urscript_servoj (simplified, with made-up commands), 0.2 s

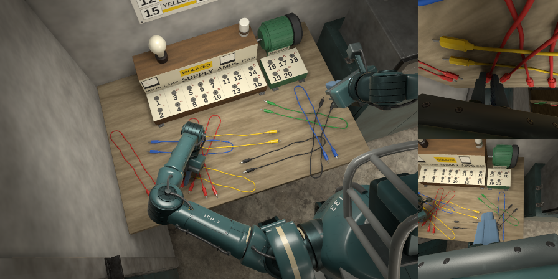R joints 150 25 -104 108 -66 77 62, 400 -41 1259, 53 8 -84, 26 -96 8, 0. L joints 99 51 -129 88 -87 98 -7, 380 425 882, -50 41 -76, -65 -76 1, 11. Torso joints 402. Base. Camera 80 329 2051, 34 -3 -94, -30 -95 -8
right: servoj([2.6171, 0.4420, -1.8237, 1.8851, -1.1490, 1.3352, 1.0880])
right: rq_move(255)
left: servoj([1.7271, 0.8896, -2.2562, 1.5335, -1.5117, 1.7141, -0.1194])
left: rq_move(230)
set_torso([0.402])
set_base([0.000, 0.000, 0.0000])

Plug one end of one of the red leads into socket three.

left: servoj([1.8088, 0.8949, -2.2211, 1.5502, -1.4953, 1.7823, -0.1137])
left: rq_move(254)
set_base([0.000, 0.000, 0.0001])
